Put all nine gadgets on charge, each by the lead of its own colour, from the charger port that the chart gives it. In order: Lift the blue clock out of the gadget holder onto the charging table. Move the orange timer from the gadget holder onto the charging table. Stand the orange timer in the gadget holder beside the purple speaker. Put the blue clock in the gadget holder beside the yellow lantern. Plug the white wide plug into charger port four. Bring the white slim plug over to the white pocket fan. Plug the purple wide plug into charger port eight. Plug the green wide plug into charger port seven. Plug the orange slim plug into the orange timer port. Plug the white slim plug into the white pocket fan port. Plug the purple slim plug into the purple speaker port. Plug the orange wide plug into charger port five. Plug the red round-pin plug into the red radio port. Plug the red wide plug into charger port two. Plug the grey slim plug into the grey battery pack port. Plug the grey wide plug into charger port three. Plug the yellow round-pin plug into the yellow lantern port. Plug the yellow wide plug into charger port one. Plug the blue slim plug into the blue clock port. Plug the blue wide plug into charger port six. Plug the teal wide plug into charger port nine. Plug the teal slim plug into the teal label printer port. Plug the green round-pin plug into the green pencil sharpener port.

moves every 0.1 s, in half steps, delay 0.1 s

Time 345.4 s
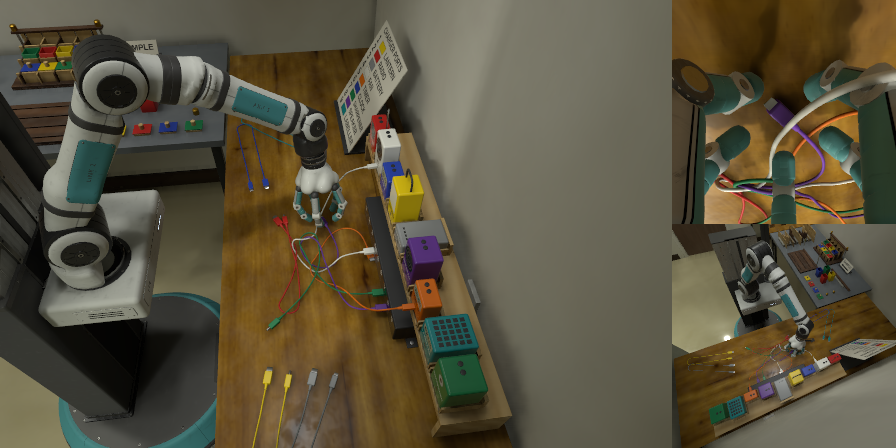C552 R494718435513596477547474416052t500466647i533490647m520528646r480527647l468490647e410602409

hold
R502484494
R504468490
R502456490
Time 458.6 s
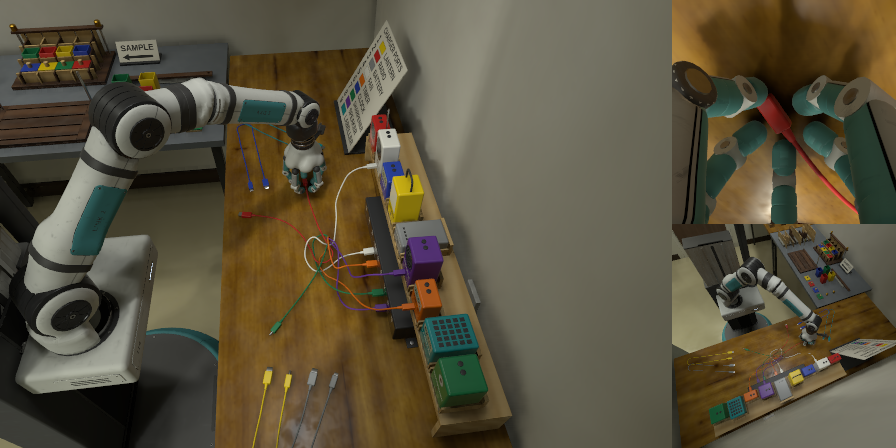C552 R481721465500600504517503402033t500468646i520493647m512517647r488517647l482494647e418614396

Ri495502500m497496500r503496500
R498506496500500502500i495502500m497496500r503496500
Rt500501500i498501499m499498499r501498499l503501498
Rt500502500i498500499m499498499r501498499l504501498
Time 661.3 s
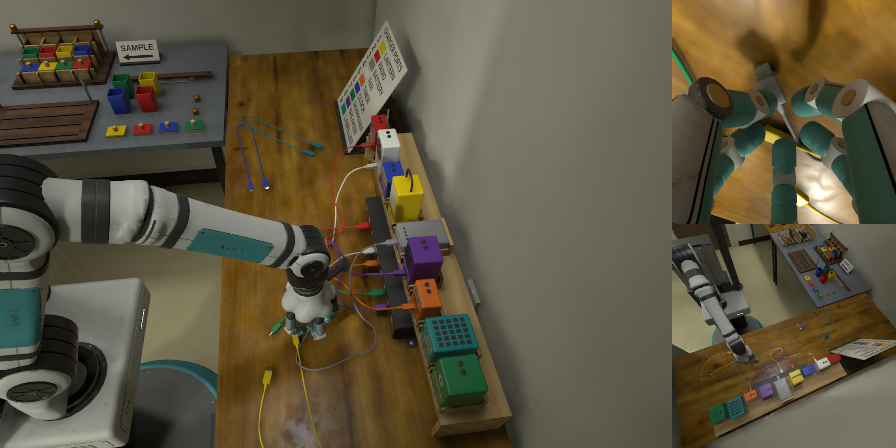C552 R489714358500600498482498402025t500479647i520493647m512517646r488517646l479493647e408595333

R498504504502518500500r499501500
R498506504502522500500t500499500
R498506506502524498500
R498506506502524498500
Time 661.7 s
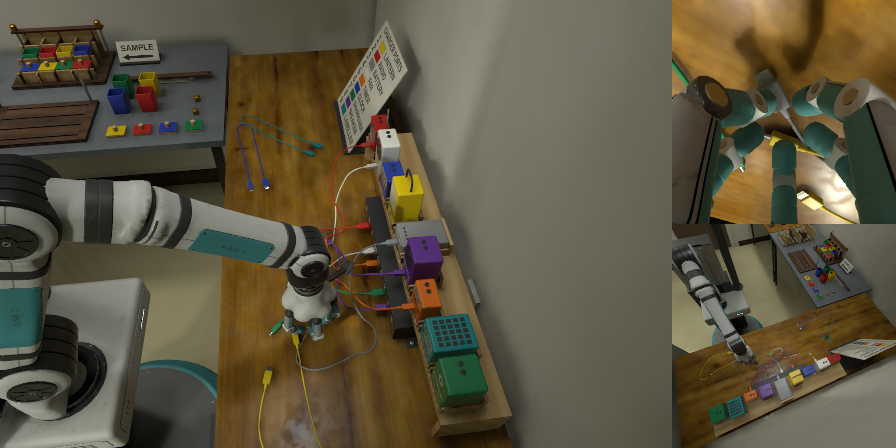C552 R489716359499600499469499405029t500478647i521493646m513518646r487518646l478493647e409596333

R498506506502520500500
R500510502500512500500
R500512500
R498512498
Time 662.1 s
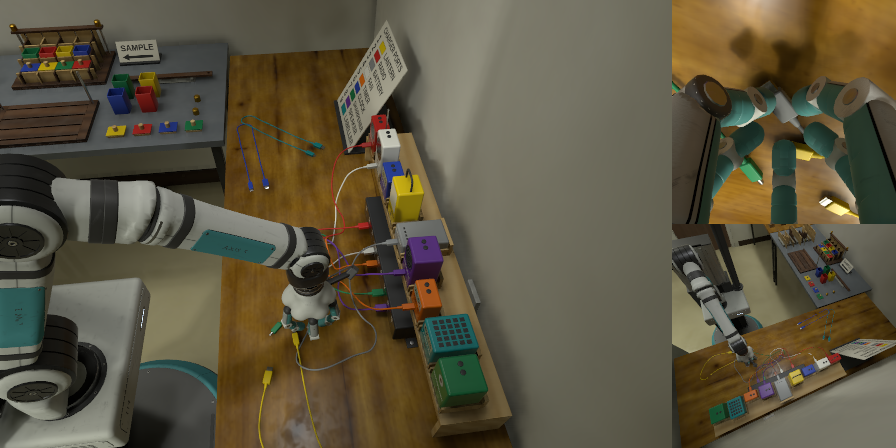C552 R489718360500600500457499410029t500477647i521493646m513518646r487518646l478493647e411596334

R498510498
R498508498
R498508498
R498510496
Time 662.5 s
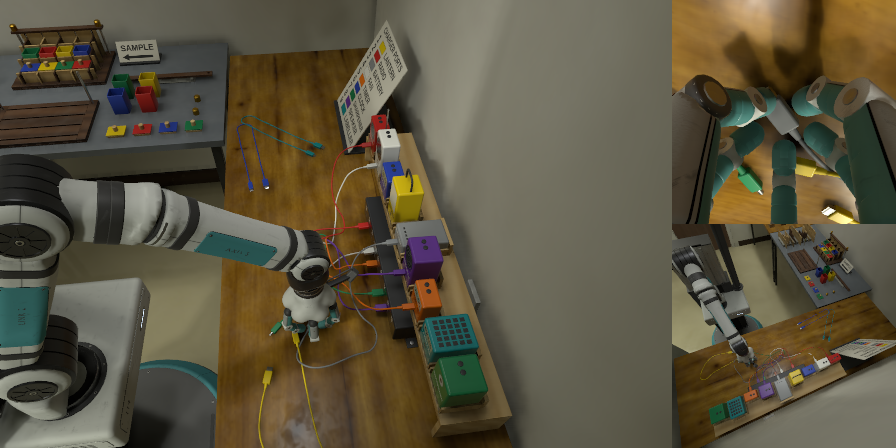C552 R489720360500600500457500410029t500477647i521493646m513518646r487518646l478493647e411597334

R498510496
R496510496
hold
hold
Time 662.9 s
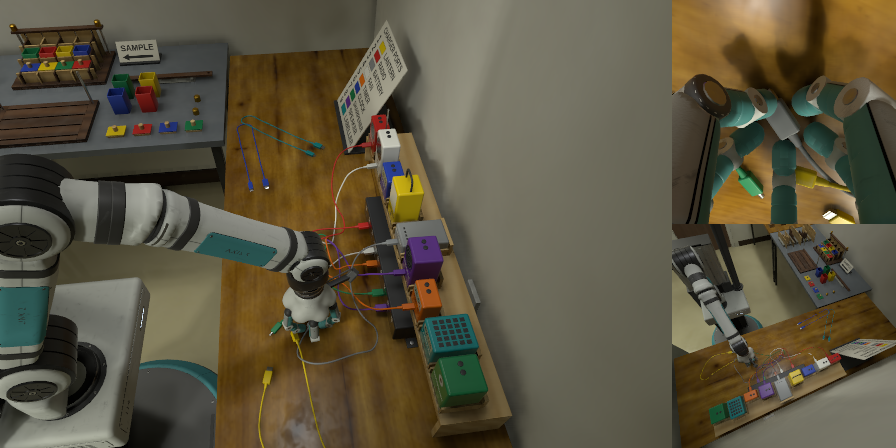C552 R489720361501600500457501410028t500478646i521493646m513518646r487518646l478493647e412597334

Rt500498502
hold
R496510494t500496502i502499500m501501500r499502500l498499500
R496510492500496502500t500495502
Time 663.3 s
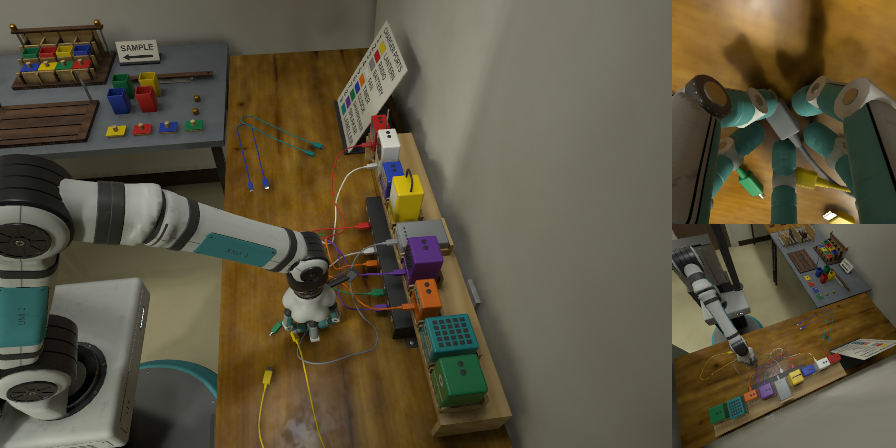C552 R489720361501600501457501410028t500478646i522493646m513519646r487518646l478493647e411597334

R496510490500492500500t500495502m501501500
R496512490500490500500t500493502i503499500m502503500r498503500l497499500
R496512490500488502500i502500500m501502500r499502500l499500499
R496506490t500492501i504499500m503504500r497504500l496499500
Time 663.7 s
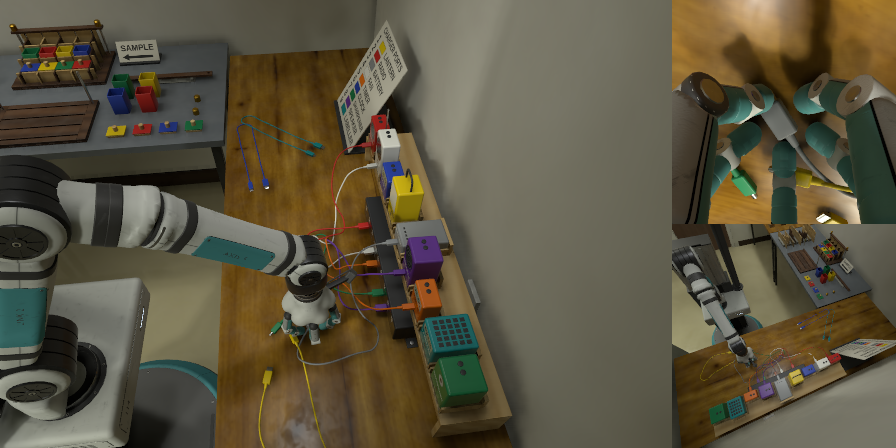C552 R489721359501600502463503407035t500474647i524492646m515520646r485520646l476492647e411596333

Rt500495501i502499500m501501500r499502500l498499500
R494506492498504500500t500492500i504498500m503504500r497504500l495498500
R494506494498508500500t500493501i503499500l497499500
R494504496498510502500m503504501
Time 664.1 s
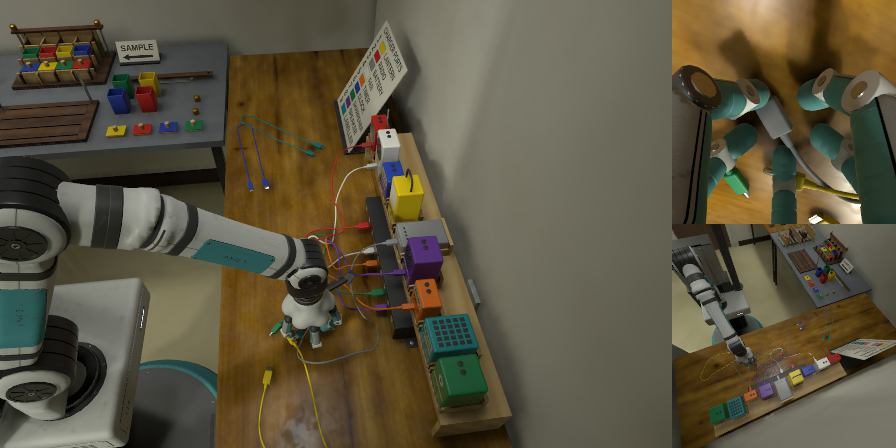C552 R489721358501600502463503407043t500469646i528491646m517523646r484523646l472491646e411596333

R494504498496512502500r498503501
Rm502503501r498502501
Rt500501499i498501499m499500500r500499500l502501499
Rt500507497i492503497m495494497r504494497l508502497
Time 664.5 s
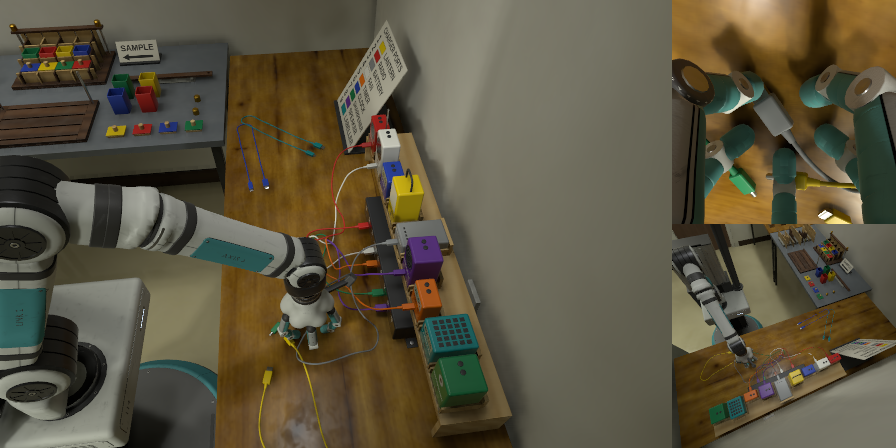C552 R488721358501600501457501410049t500465647i529491646m518525646r482525646l472491646e411596333

hold
Rt500506498
hold
Rt500502500i499500500m499499500r501499500l501501500
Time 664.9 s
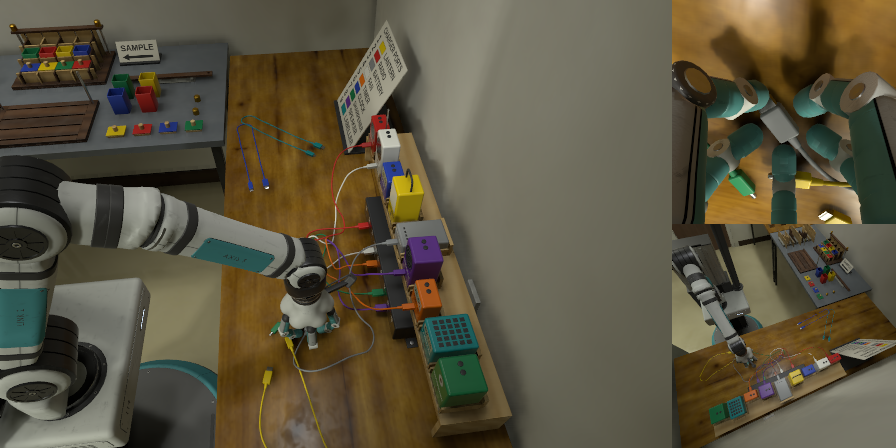C552 R488722358501600501457501410035t500471644i522493644m514519644r486520644l479493644e411596333

Rt500497503i508497503m504506503r496506503l492498503
Rr496506503
Rt500496503
Rt500496502m503504501l495498501
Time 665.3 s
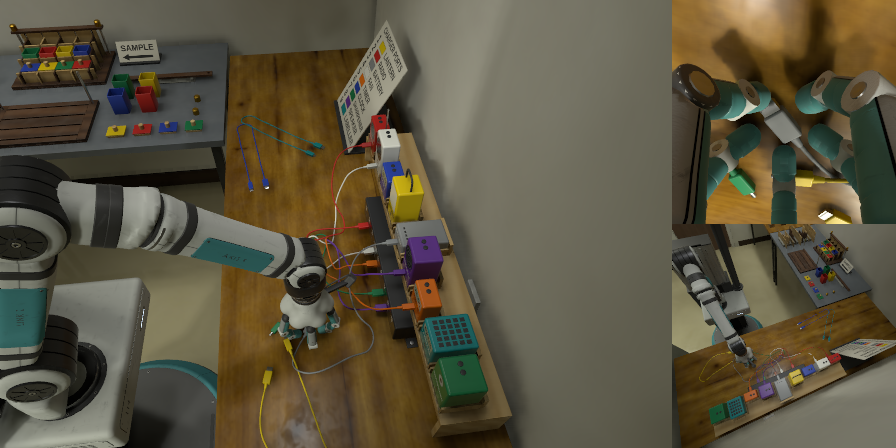C552 R488721358501600501457501410041t500471646i527491646m516522646r483523645l474492646e411596333

R498500498504504498500t500495502i503499501m503504501r498503501l495498501
R496496500510506494500i503499501
R494494498514506492500i502500501r497502502l498499501
R494492494516502492500t500501499i499500500m501502501l501500500
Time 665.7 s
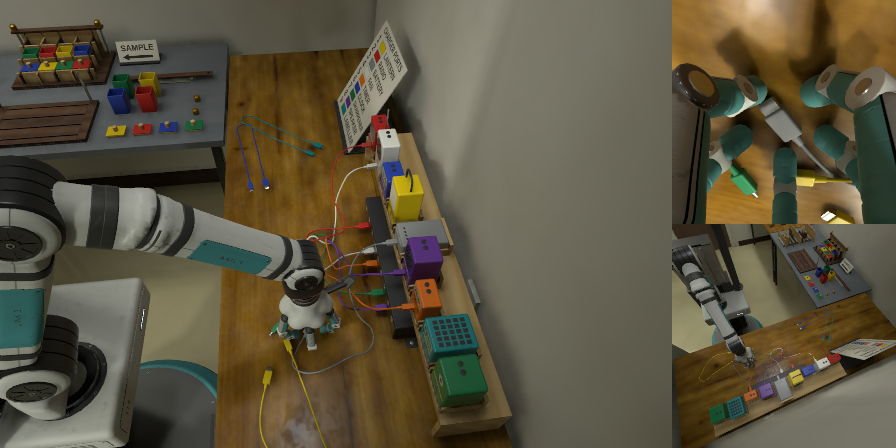C552 R488721358504600507454508411048t500467648i530490647m519525646r482525646l469490647e408595331

R496494492512500494500t500502499i499500500
R496496490t500502499m499499501
Rm499499500
Rr500501500
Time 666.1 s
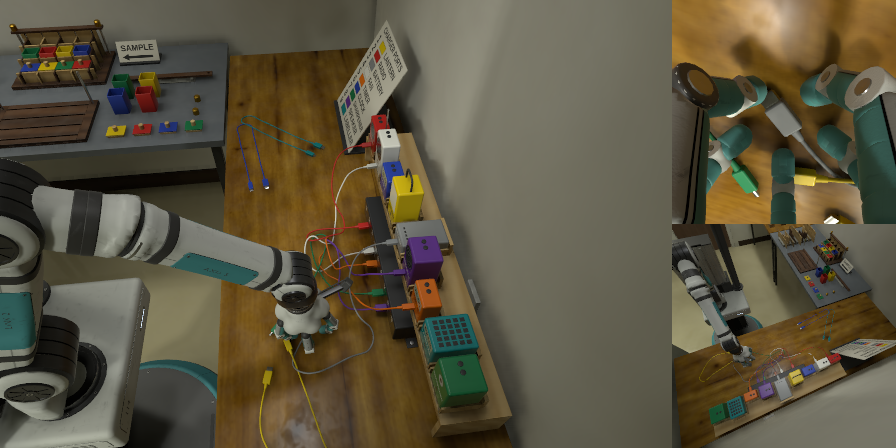C552 R487720357506599512455513412048t500468647i530490647m519526647r481525647l470490647e406594330

hold
R498500498
Rt500501500i499501500m499499500r501499500
R498498496t500504500i496501500m498497500r503497500l504502500
R496498494t500506498i492503497m495493497r506493497l508503497
R496498494t500516493i478507489m486481489r514481489l522507490
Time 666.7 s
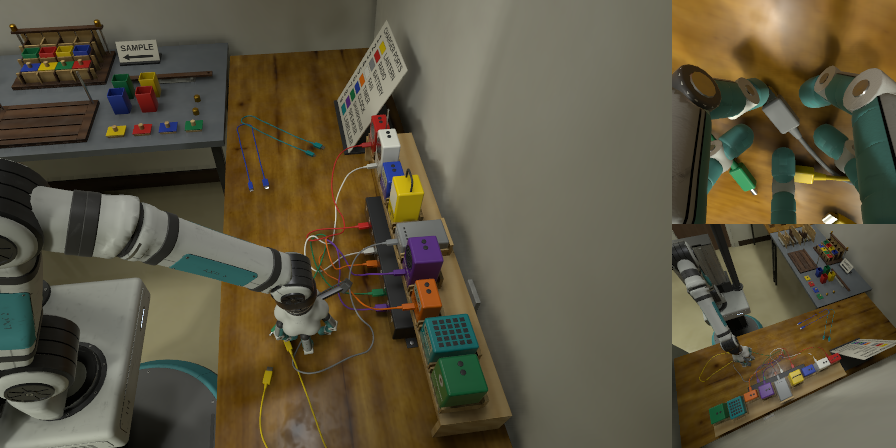C552 R487720357506599512455513412040t500472646i526491646m516523646r483523647l473491646e406594330

Rt500523487i469510480m480473480r520473480l531510481
R500498498498500502500t500496502i506498503m503504503r497505503l495498503
R500500498492500504500i516495509
R500504500488500506500
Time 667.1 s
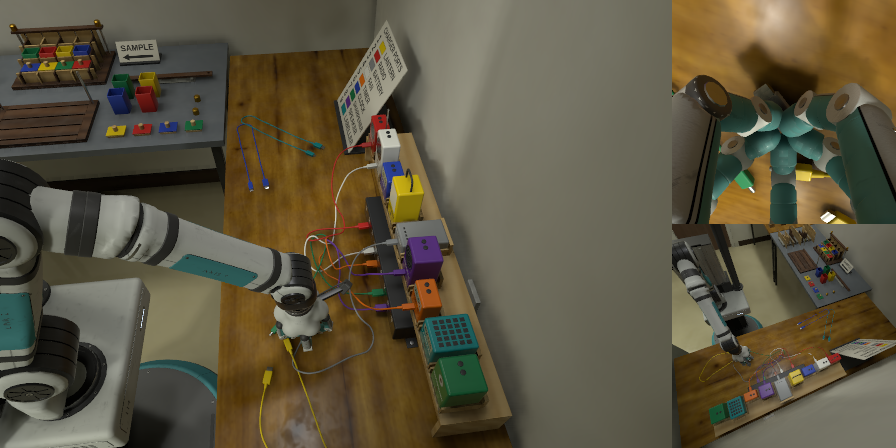C552 R487720356505599509454510412025t500477644i518494643m511515644r489516644l482493643e407594330

R500506500488500506500l492498503
R500506500490500506500t500498501m502503501r498502501
R498506498490500506500
R498508498t500498502
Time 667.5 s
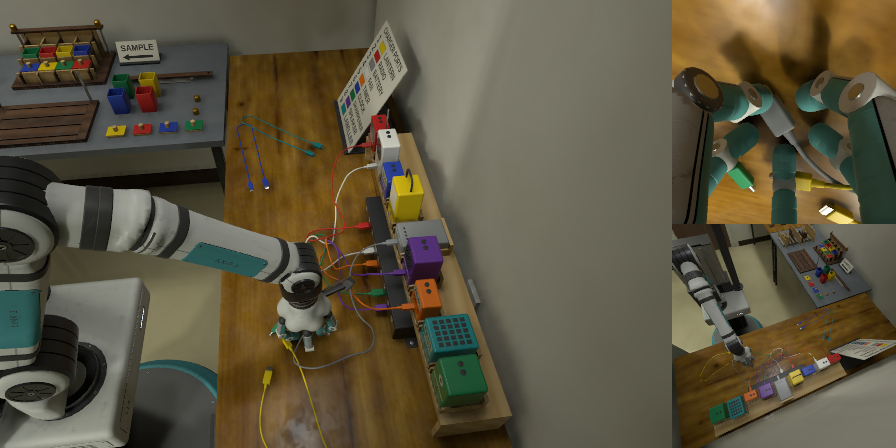C552 R487720357501600501454502411037t500474645i525491647m516522647r484522647l474491646e409595332

hold
hold
Rt500496502
Rt500496503
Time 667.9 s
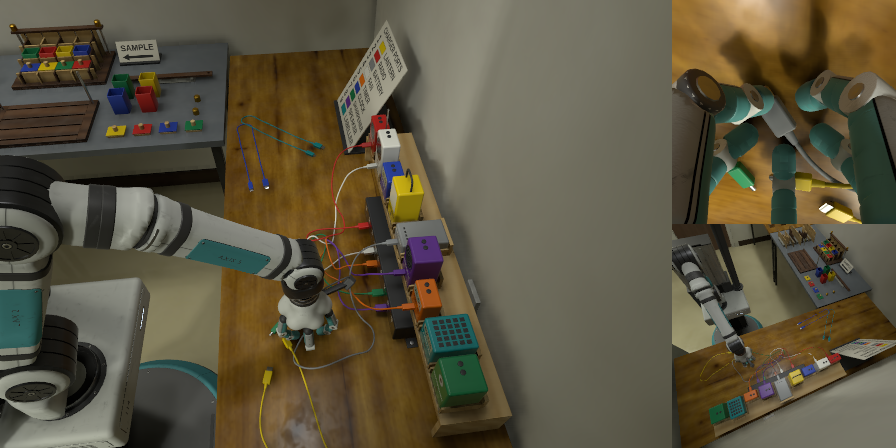C552 R487720357501600501454501411037t500475645i525491647m516522647r484522647l474491646e410596332

R496508494t500495503
R494508492t500494503i501500500r499501500l499500500
R494508492t500493502i502500500m501501500r499502500l498500500
R494510492t500495502i501500500m500501500r500501500l499500500
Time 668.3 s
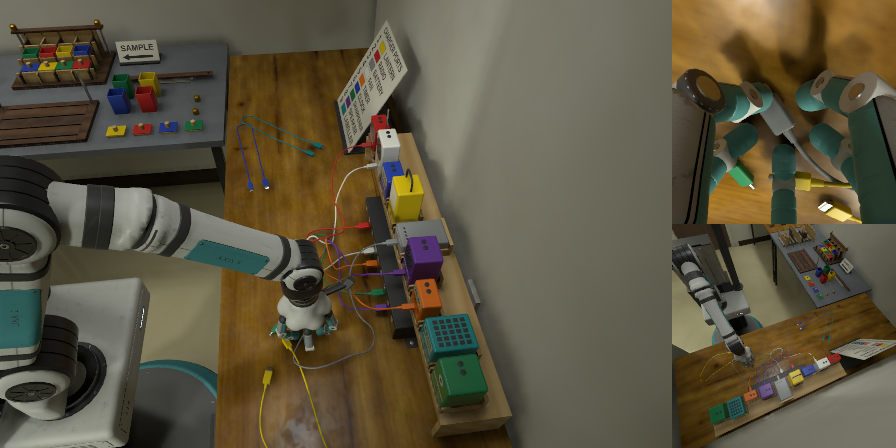C552 R487720356501600501454501411040t500471648i526491647m516522647r484522647l474491646e409596332

R496506494t500494501i503499500m502503500r498502500l497499500
R496504494
hold
hold
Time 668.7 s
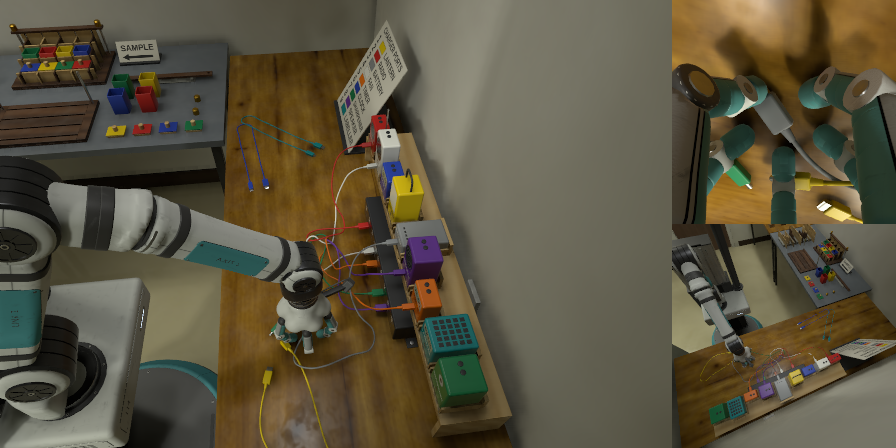C552 R487721356501600501454501411046t500468647i529491647m518525647r482524647l471491646e409595332

Rt500497500r500501500
Rt500498500
hold
Rt500499501
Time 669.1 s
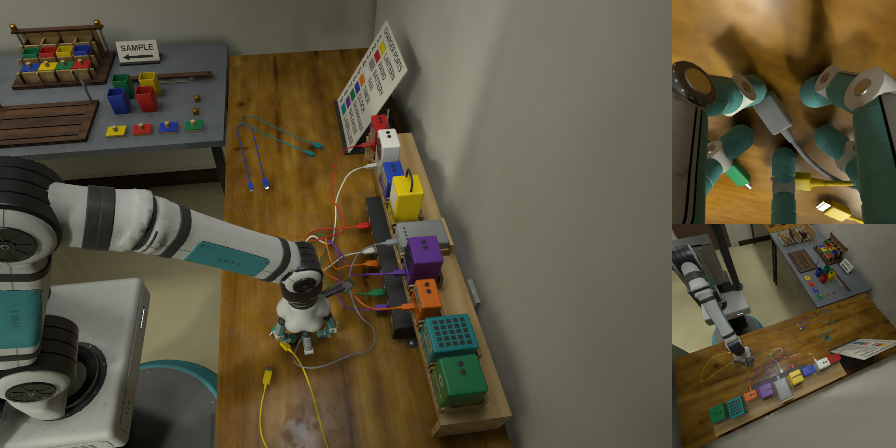C552 R487721356501600501454501411047t500467647i529491647m518525647r482525647l471491646e409596332

Ri499500500m500499500r501499500
Rt500504500i496501500m498496500r503497500l504501500
Rt500505500i495502500m497496500r503496500
Rt500505500i495502500m497496500r503496500l504501500
Rt500501500i495502500m497496500r503496500l504502500
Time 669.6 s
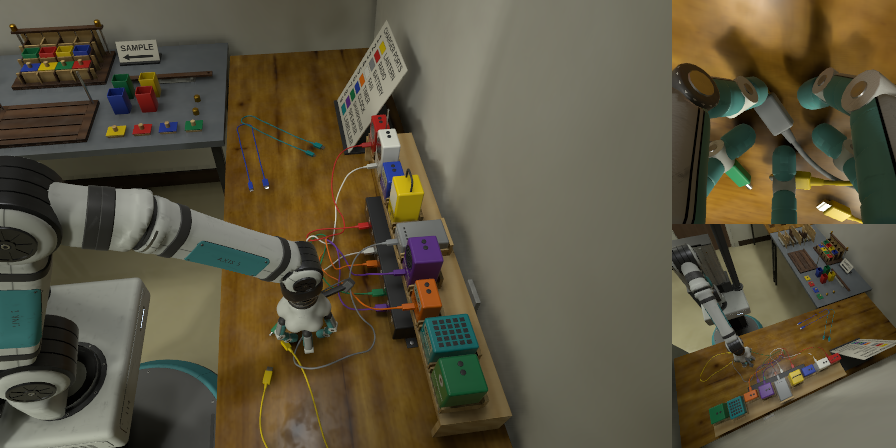C552 R487721356501600501454501411040t500470647i525492647m516522647r484522647l474491646e409596332

Ri495502500m497496500r503496500l504502500
Ri495502500m497496500r503496500l504502500
R496504496500500500500i495502500m497495500r503495500l505501500
Ri494502500m497495500r503495500l505501500
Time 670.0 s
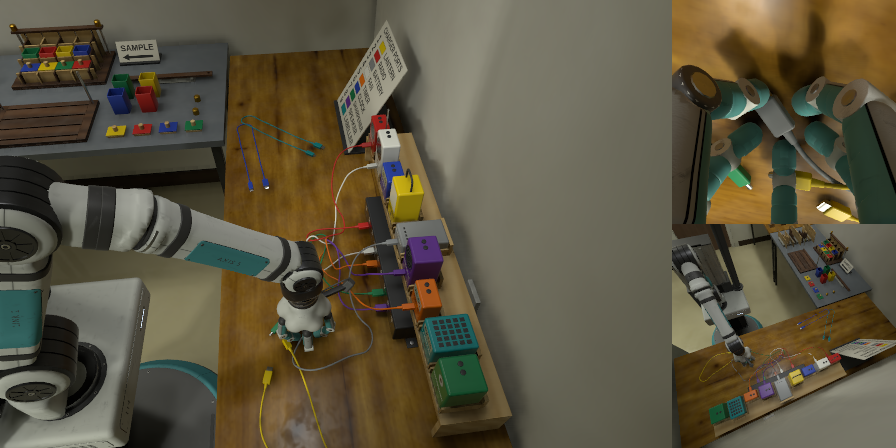C552 R487721356501600501454501411033t500470647i520494647m513518647r488517647l478493647e409595332

R496504496502500500500i494502500m496495500r503495500l505501500
Ri495501500m496495500r503495500l505502500
Rl505502500
Rt500501500i497501499m499499499r501499499l501500500
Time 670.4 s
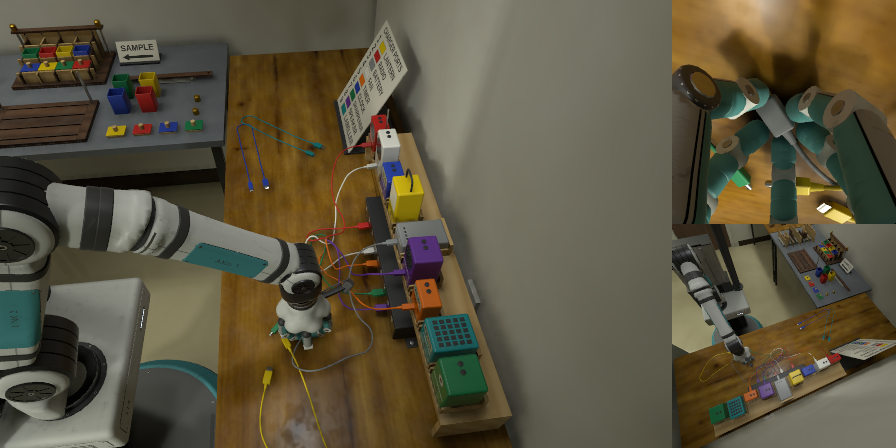C552 R487721356501600502454502411023t500470647i514495648m509512647r491511647l484495647e409595332

Rt500503499i495501498m498498498r502498498l502501499
hold
hold
hold
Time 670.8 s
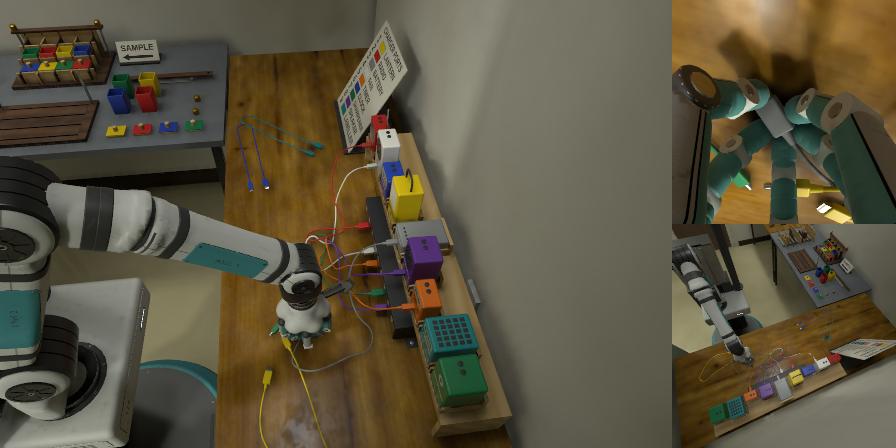C552 R487721356501600502454502411022t500471646i514496647m508511646r492511647l484495647e409595332

R496500498t500504499i495501497m498497498r503497498l503501498
R496494496i494502497m498496498r503496498l504501498
R498492496
R498490496t500504499m498496498l504501498
R498490496
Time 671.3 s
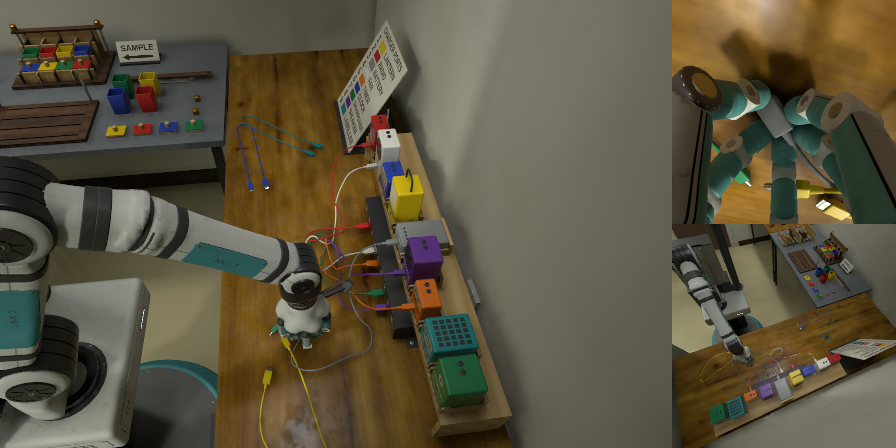C552 R486720355501600502454502411021t500471647i513496647m508511646r492511646l485495646e408595331

R496490494
R496488494
R496486494
R496492494
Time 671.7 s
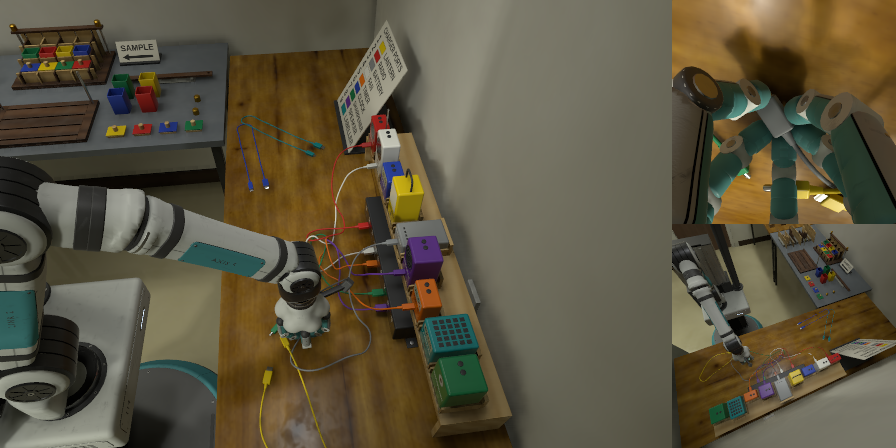C552 R486718355501600502454502411021t500471647i513496647m508511646r492511646l485495646e406594331

hold
R498498498
hold
Rt500505498i492502496m496495497r504494497l506502497
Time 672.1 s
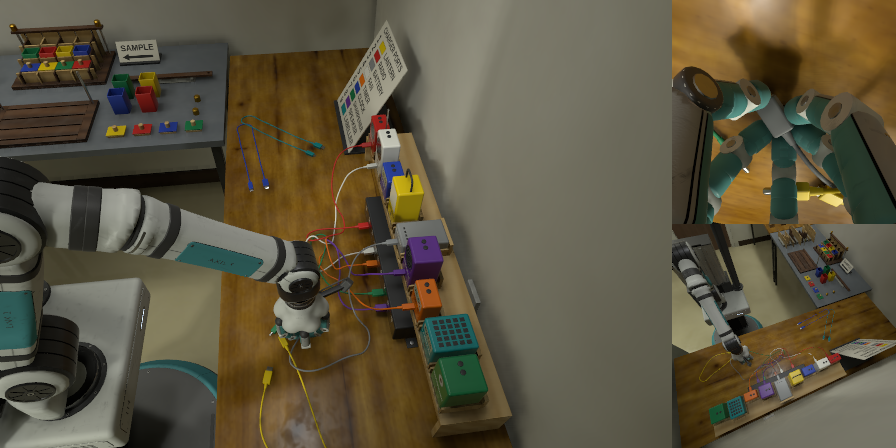C552 R486717354501600502454502411021t500471647i513496647m508511646r492511646l485496646e406594331

Rt500507498i490503495m495493496r505493496l508502496
R500496498
R500494498l508502496
R498494498t500507497i490503495m495493496r506493496l509502496
